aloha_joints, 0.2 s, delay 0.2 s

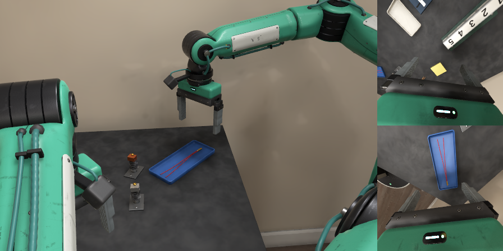R joints 105 11 -103 80 -74 83 -30, 623 22 130, -1 0 -100, 99 11 -1, 110. L joints 5 88 19 118 100 -112 30, 399 500 216, 0 0 -100, 0 100 0, 110. Torso joints 527. Camera 45 606 603, 63 -59 -51, -69 -73 0
[0.087, 1.539, 0.339, 2.059, 1.751, -1.960, 0.521, 1.00, 1.829, 0.194, -1.806, 1.397, -1.286, 1.441, -0.523, 1.00, 0.527]

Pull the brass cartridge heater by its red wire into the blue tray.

done
